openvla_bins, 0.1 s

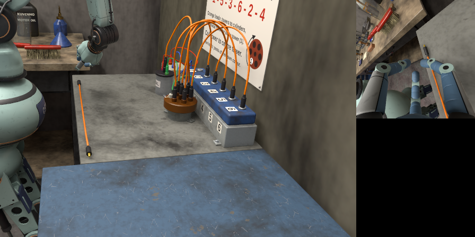R -390 -225 1422, -54 27 80, 44 90 0, 24, tips 0 -20 147, 17 10 146, -17 10 146. Base. Camera 552, 8 -90 -42

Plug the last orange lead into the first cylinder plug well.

124 130 138 127 140 139 45 128 128 128 128 128 128 128 128 128 128 128 128
